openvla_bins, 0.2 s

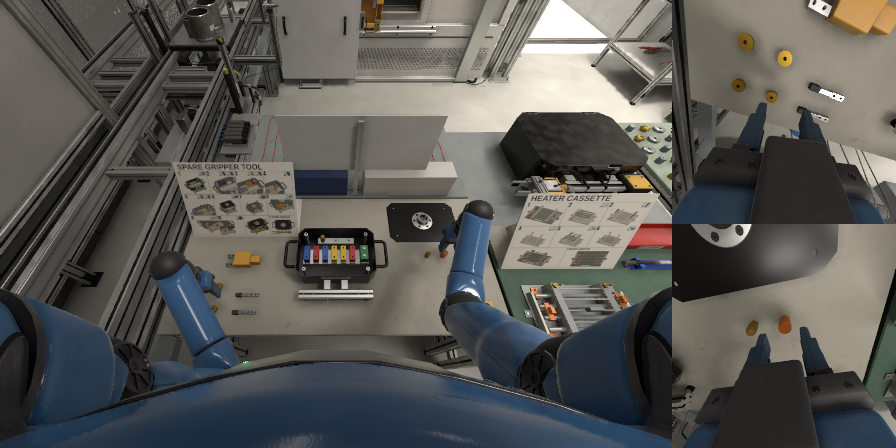R 408 86 922, 0 53 85, 100 0 0, 44. L -399 220 799, 0 53 85, 98 -15 10, 48. Base. Head 0 58. Camera 906, 0 -53 -85

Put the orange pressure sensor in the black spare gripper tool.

130 130 132 128 128 128 120 128 128 128 128 128 128 130 128 128 128 128 128
